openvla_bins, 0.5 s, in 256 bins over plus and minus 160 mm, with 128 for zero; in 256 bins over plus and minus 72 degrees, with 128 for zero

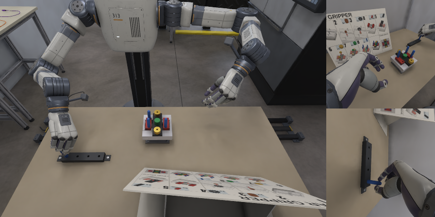R -359 148 591, -41 86 29, 75 50 -44, 6, tips 15 31 124, 16 61 126, 7 43 74, -10 41 66, -22 39 59. L 168 -40 634, -57 44 69, 23 -72 65, 32, tips 15 -23 124, 24 -71 125, 6 -71 125, -10 -40 66, -21 -39 59. Camera 607, 1 -67 -74

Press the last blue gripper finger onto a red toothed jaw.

128 129 128 128 128 128 0 128 134 127 129 121 126 128 128 127 128 128 126 129 128 127 128 128 128 128 128 128 86 128 128 128 128 128 128 128 128 128 128 128 128 128 128 128
